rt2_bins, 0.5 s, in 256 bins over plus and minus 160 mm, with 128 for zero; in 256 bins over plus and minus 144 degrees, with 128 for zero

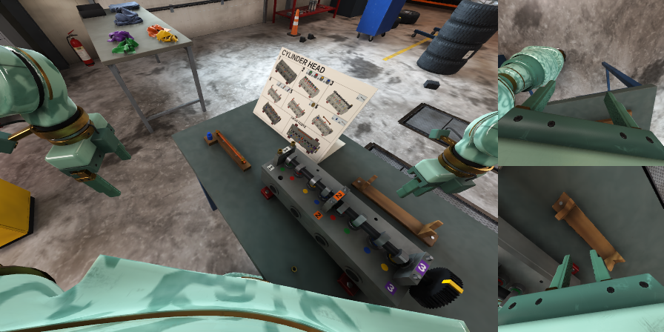R 405 -388 129, 0 0 -100, 24 -97 0, 34. L 301 338 216, 0 0 -100, 94 34 0, 92. Base. Camera 134 11 530, 59 9 -80, 15 -99 0

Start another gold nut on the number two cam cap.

0 100 41 107 128 128 137 176 128 128 128 128 128 128 42 128 128 128
